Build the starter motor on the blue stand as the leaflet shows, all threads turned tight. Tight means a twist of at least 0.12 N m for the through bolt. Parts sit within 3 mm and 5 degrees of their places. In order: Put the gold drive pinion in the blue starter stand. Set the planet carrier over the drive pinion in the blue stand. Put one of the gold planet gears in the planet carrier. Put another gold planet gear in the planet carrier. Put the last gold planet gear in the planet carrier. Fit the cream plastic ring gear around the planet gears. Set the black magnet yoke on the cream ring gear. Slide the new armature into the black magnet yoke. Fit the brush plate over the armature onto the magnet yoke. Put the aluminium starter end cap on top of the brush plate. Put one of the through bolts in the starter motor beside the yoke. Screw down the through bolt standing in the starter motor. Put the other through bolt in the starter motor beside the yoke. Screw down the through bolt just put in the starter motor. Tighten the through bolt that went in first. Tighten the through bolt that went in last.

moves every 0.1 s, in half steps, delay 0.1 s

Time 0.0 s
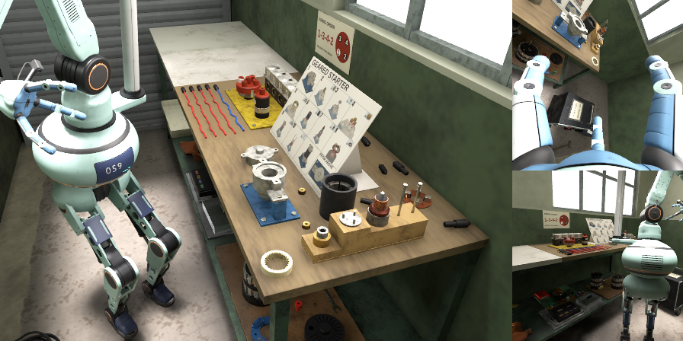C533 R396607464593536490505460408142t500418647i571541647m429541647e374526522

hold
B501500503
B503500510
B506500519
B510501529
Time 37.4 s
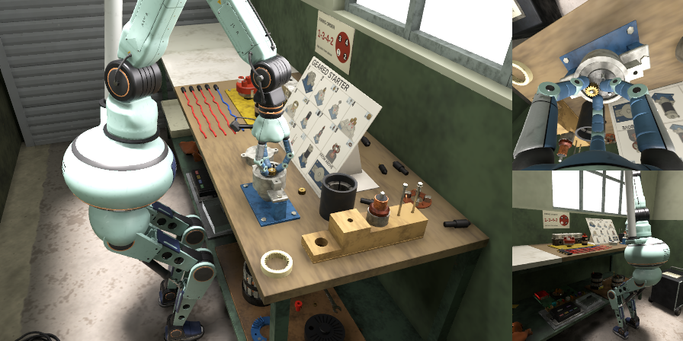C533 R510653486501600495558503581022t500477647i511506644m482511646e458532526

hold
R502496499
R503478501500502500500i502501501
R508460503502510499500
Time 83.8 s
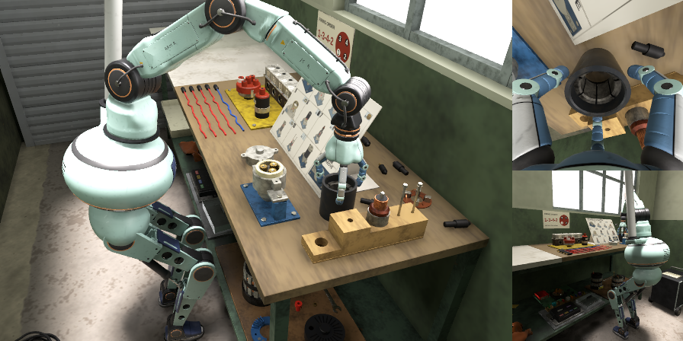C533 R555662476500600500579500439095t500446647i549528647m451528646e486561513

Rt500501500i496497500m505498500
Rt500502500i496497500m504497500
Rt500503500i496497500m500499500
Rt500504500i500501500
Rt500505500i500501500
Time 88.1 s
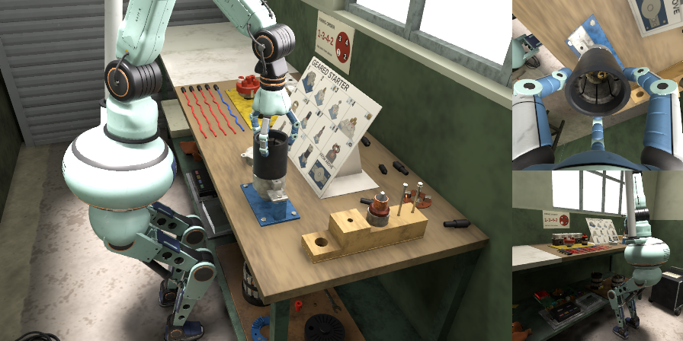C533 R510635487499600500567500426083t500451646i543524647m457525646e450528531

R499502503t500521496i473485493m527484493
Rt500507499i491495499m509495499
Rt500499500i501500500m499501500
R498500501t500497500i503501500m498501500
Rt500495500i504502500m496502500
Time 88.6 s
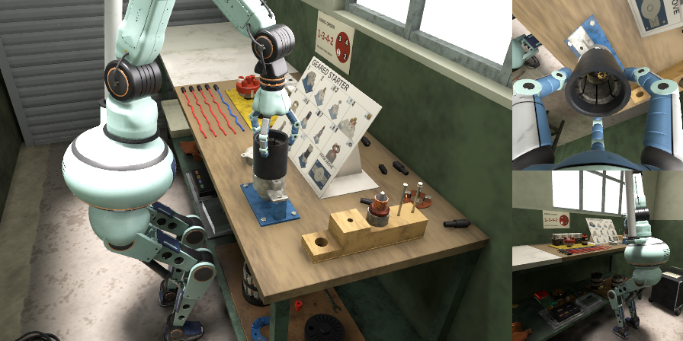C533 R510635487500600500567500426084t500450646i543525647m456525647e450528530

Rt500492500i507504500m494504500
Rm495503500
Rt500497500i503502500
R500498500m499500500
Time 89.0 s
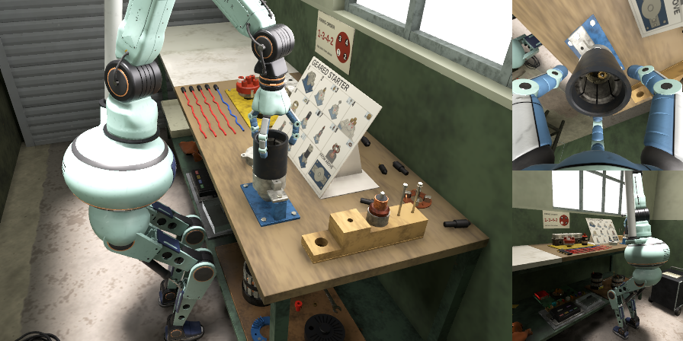C533 R510635487500600500567500426099t500442647i550529647m450529647e450528531

R500486500
R503470501t500508500i495497500m505497500
R507458501t500513500i490494500m510494500
R513450505501498502500t500511500i490494500m510494500
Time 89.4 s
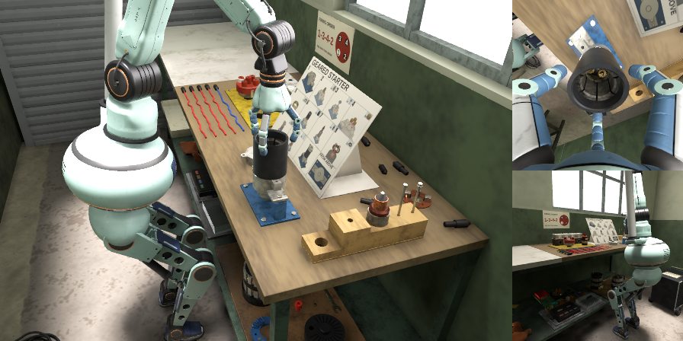C533 R510632487500600500567500426098t500444647i550529647m450528647e449527531

R534450514501488502500i490494500m510494500
R558456523500478500500t500511500i490494500m511494500
R572468530500468500500t500511500i490494500m511494500
R577476537500462500500t500512500i489494500m511494500
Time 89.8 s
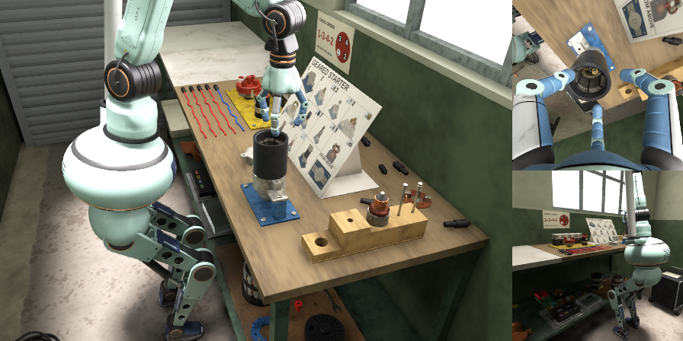C533 R516623490499600500572500430075t500454647i539523647m461522647e449527532

R576482541502462499500t500503499i496498499m504498499
R576484546501460497500t500511497i485492495m514492495
R573488547501460497500t500503499i496498499m504498499
R565490546502464499500t500512497i486492495m514492495
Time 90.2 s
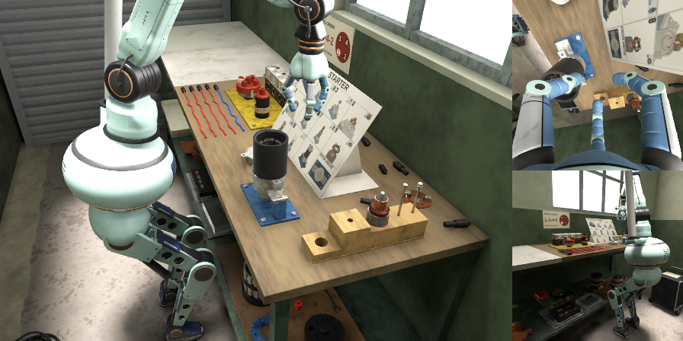C533 R532617498499600500588501453051t500466646i529517646m471516646e458531532

R555492542502470499500t500499502i503501503m497502503
R546494537499478498500t500505499i493496498m506496498
R534496529499486498500t500495502i507504503m493504503
R525496522502490499500
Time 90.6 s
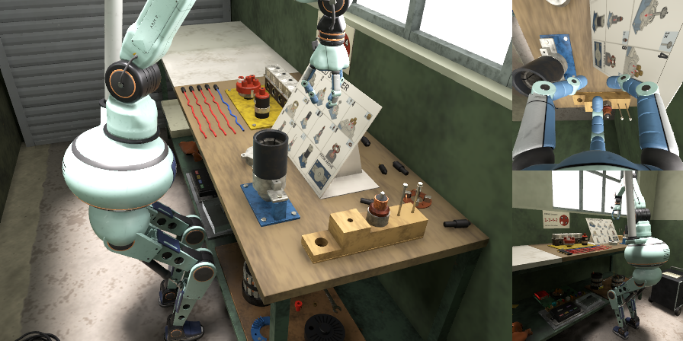C533 R547615508500600500598500478034t500473645i521512645m479512645e465536533

R514498513502494499500
R508500508
R503500503
R503500501
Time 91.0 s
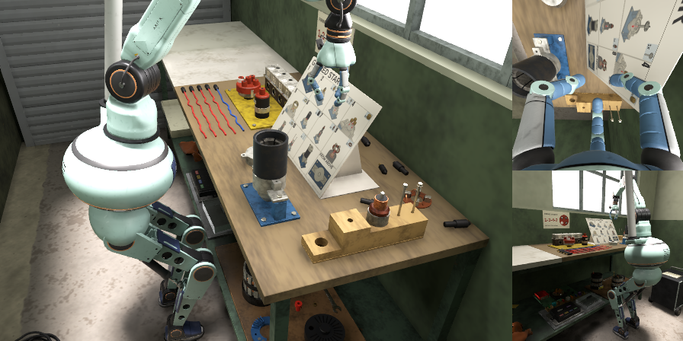C533 R551614512500600500599500483043t500470646i526515646m475515646e468538533

hold
hold
hold
B500499500
B500496500
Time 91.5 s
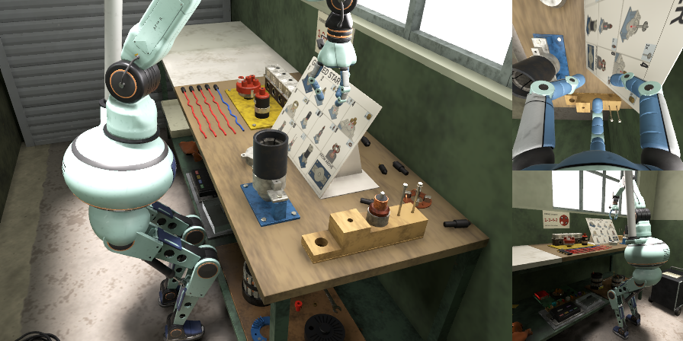C533 R551614512500600500599500483044t500470646i526515646m474515646e468538533

B500492500
B500487501
B500483501
B501479501
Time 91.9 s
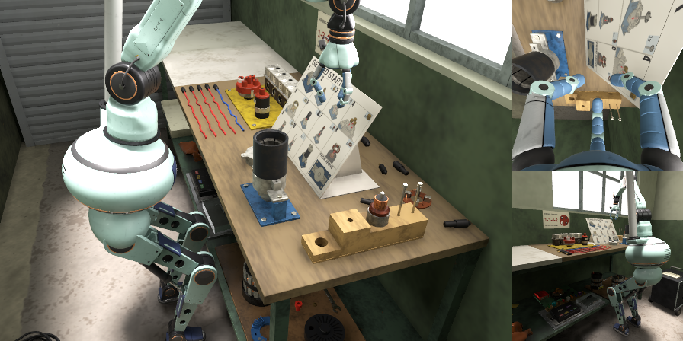C533 R552614508500600500599500483044t500470646i526515646m474515646e469538530

B501476502
B501473502
B501469502
B501467502
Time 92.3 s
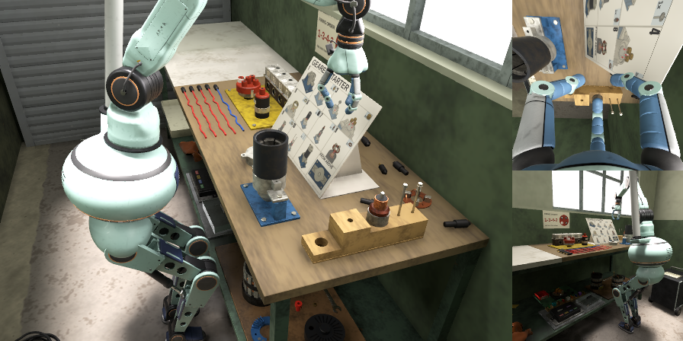C533 R556614499500600500599500484044t500470646i526515646m474515646e473538520

B500465502
B500464502
B501463502
B501462502
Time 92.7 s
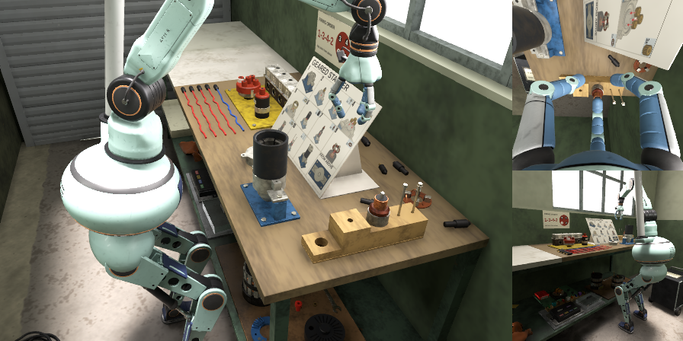C533 R561614485500600500599500484044t500470646i526515646m474515646e478538506

R502502499 B501463502
B501464502
B501465502
B501467502
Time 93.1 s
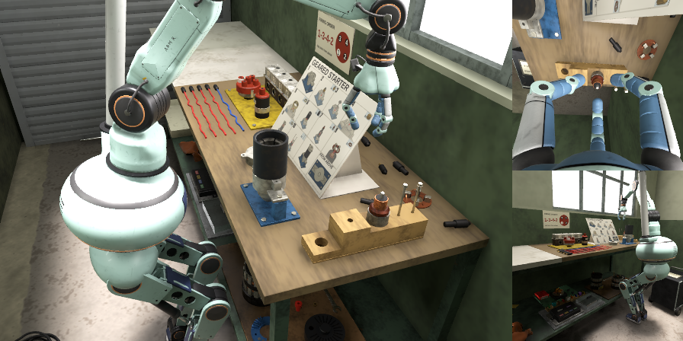C533 R567615470500600500599500485044t500470646i526515646m474515646e483538491

B501468502
B501471502
B501474502
B500477502
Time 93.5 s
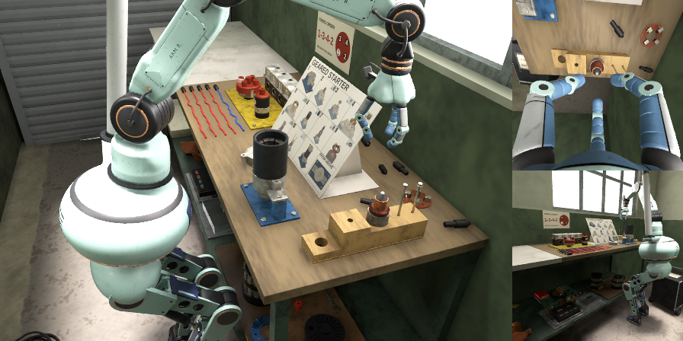C533 R572615458500600500599500486044t500470646i526515646m474515646e488538478

B500481501
B500485501
B501490500
B500494500
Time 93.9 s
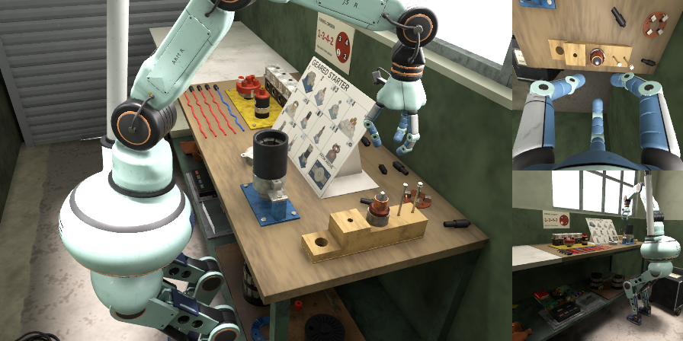C533 R575615451500600500599500486044t500470646i526515646m474515646e491538470

hold
hold
hold
hold
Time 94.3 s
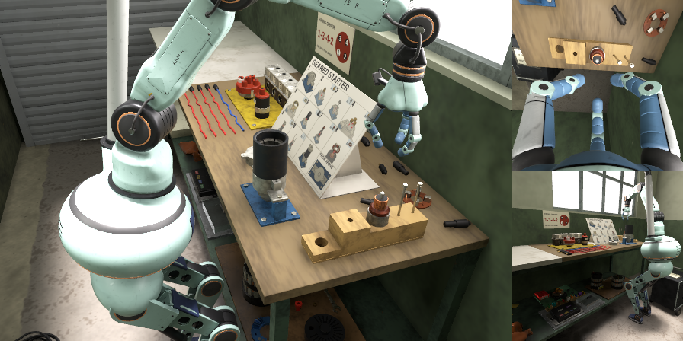C533 R575615450500600500599500486044t500470646i526515646m474515646e491538469

hold
hold
hold
R500524500
R502552499
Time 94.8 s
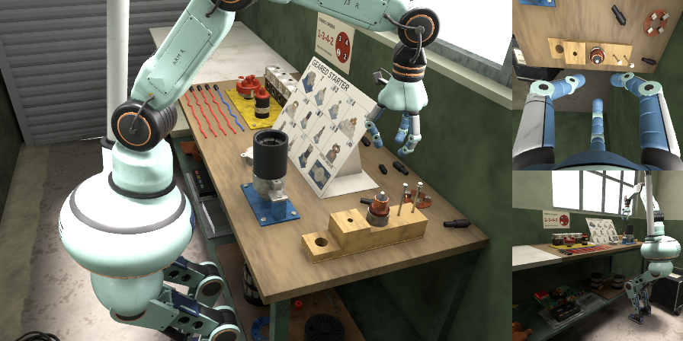C533 R575615450500600500599500486044t500470646i526515646m474515646e491538469

R503576497
R501586497
R502578499
R502562499
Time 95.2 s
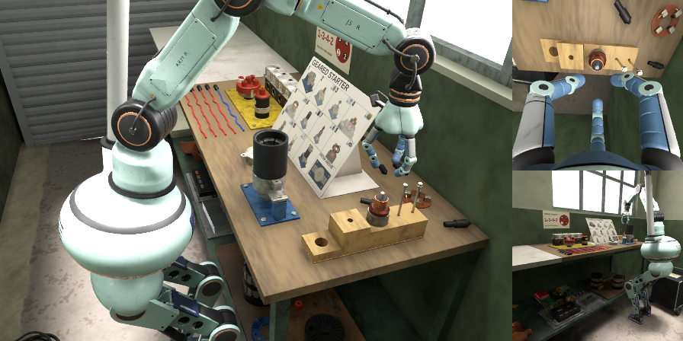C533 R575630450500600500599500486044t500470646i526515646m474515646e495541468

R500544500
R500524500
R500512500
R500506500
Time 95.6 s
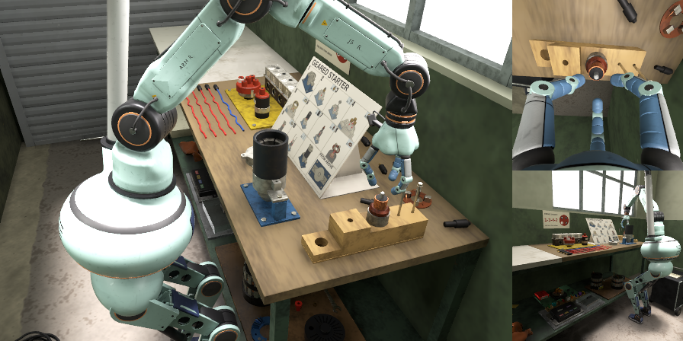C533 R575639450500600500599500486044t500470646i526515646m474515646e498543468

R500504500
hold
hold
hold
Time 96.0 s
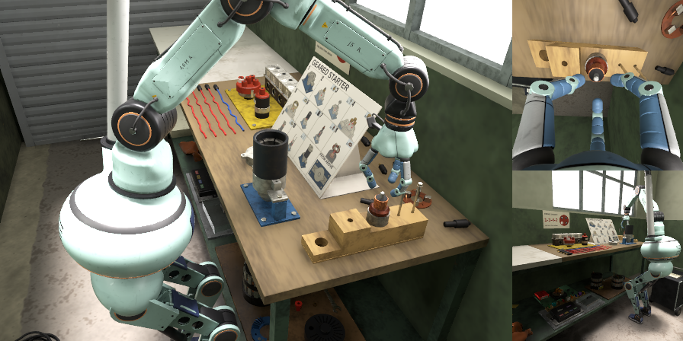C533 R575641450500600500599500486044t500470646i526515646m474515646e498543468

hold
R496516502498498501500
R493534505
R495546504500500500500
R498548501
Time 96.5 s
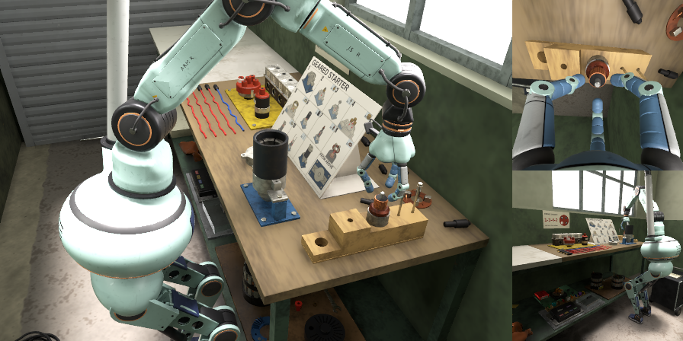C533 R575646450500600499599500487044t500470646i526515646m474515646e499544468

R500542500
R500532500
R500516500
hold
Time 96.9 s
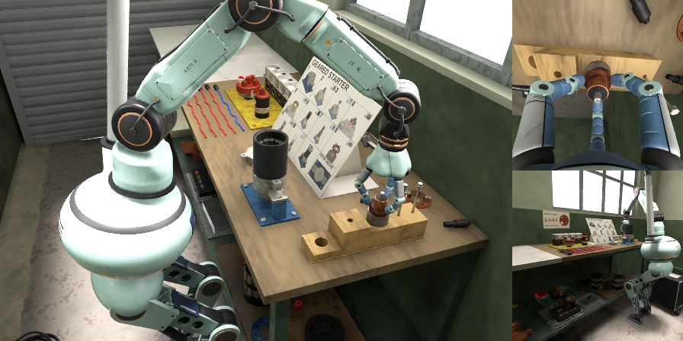C533 R574654450500600500599500487044t500470646i526515646m474515646e502547467

hold
Rt500504500i496498500m504498500
hold
Rt500504500i496497500
Rt500504500i496497500m504498500
Rt500504500i496497500m504498500
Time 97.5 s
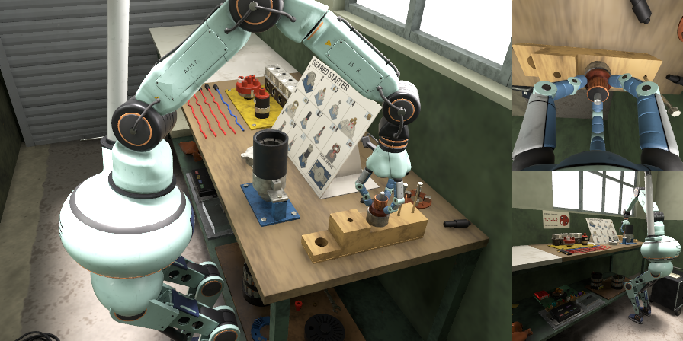C533 R575654450500600500599500487036t500474646i523513646m478513646e502547467

Rt500504500i496498500m504498500
Rt500504500i496498500m504498500
Rt500499500i499500500m504498500
Rt500504498i493496497m506496497
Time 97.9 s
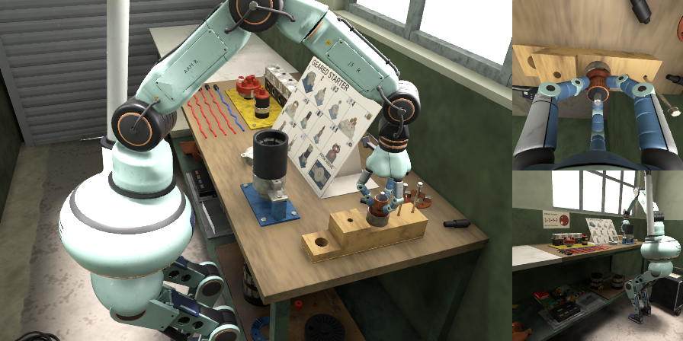C533 R575654450500600500599500487028t500478646i519511647m481511647e502547467

Rt500514494i481489490m518489490
Rt500522489i473484482m526485483
Rt500518492i478488487m521488488
Rt500517492
hold
Ri478487487m521488487
hold
Rt500518491i477487486m522487486
R498496501t500519491i477486485m523486485
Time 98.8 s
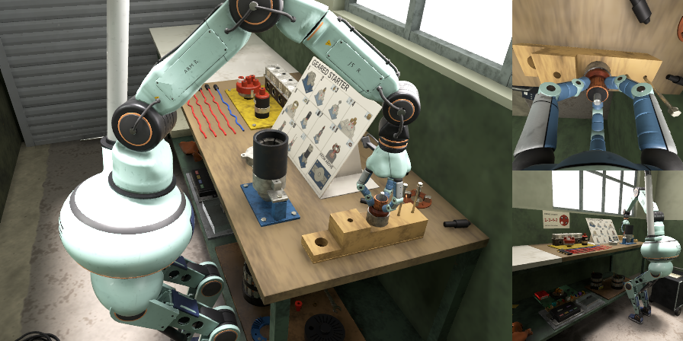C533 R575654450500600500599500487025t500479646i518510646m483510646e502547467

R498478501i476486485
R500452500t500521489i474485483m525485483
R500422500t500523487i472484480m528484480
R494398507i471483479m528483479
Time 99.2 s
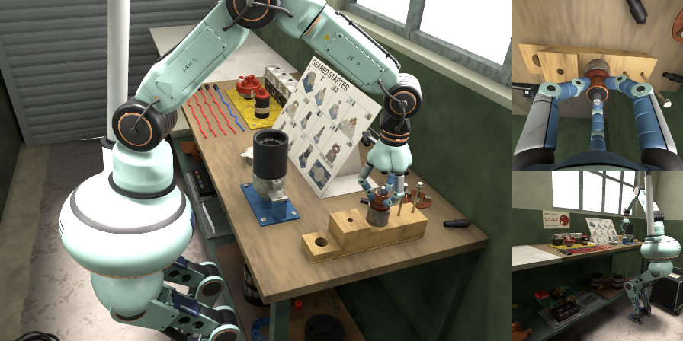C533 R574648450500600500599500487024t500479646i517510646m483510646e501546468

R474396526500496500500
R451404547500490500500
R432418560500486500500
R424428565500486500500
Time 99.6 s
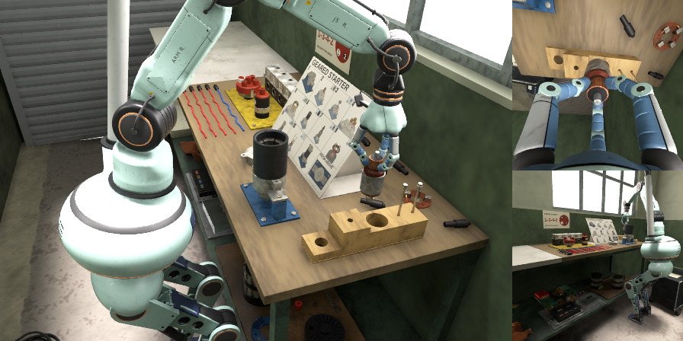C533 R567628457501600499600499491024t500480646i517510646m483510646e489536472

R417436566501484502500
R413440561501482502500
R411440556499482503500
R406438556499482503500
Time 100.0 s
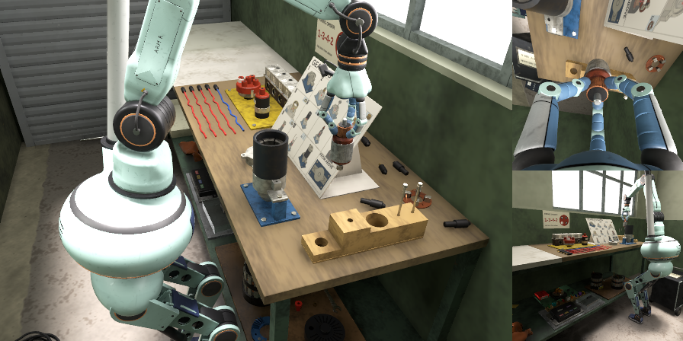C533 R549615471501600499600499504024t500479646i517510646m483510646e469526477

R404440550501484502500
R402440544501484502500
R403444537501486502500
R406454534501488502500
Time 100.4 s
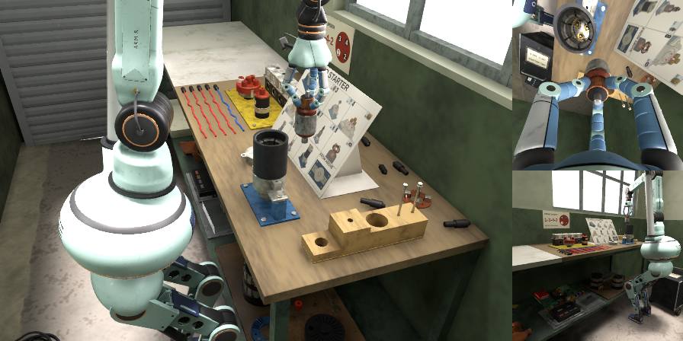C533 R530604481501600499599500515024t500479646i517510646m483510646e446521479

R418476527501492502500
R434496518
R465512509501498502500
R488516503
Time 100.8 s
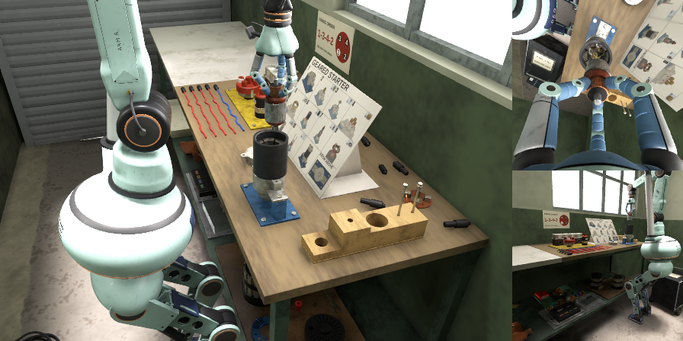C533 R511600486500600499598500521024t500479646i518510646m483510646e428521475

R500510500
R500504500
hold
hold
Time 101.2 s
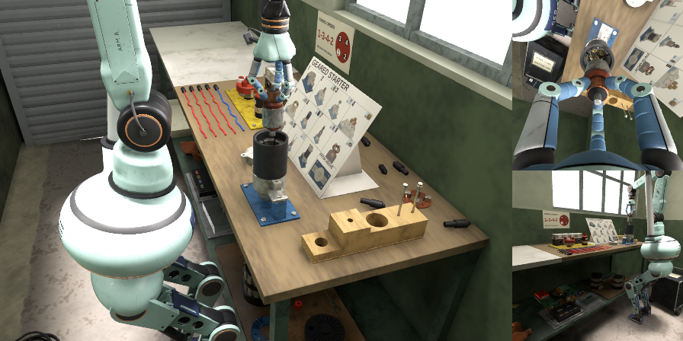C533 R511603487500600499598500521024t500480646i517510646m483510646e427521475

hold
R498502501501500502500
R496508502
R496508502501500502500
R498508501
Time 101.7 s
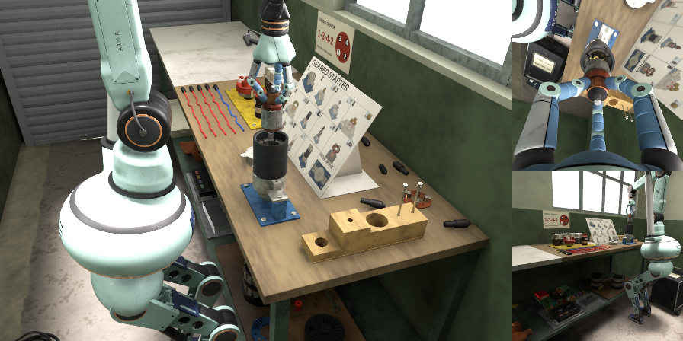C533 R510604487499600499598501521024t500480646i517510646m483510646e428521475

R498510501m527482480
R498514501
R500522500
R500528500
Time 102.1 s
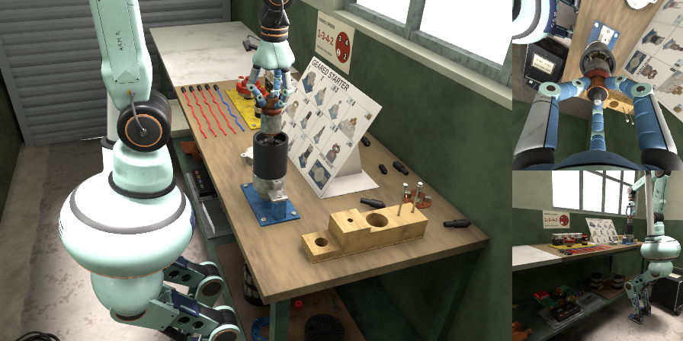C533 R510608487498600500598502521024t500479646i517510646m483510646e429520475

R500530500
R498532501
R500532500
R500530500
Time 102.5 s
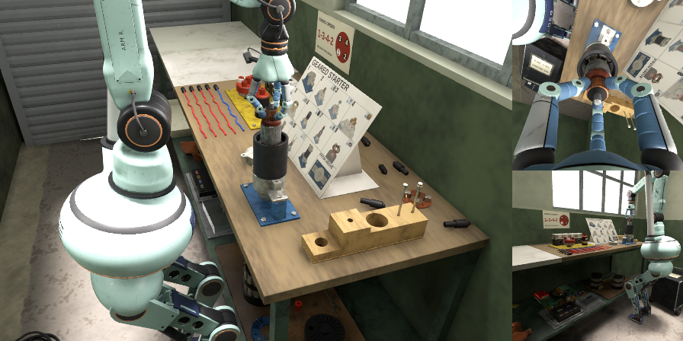C533 R510616487498600500598502521024t500479646i517510646m483510646e432520476

R499532498
R497532499
R498532501
R500526500
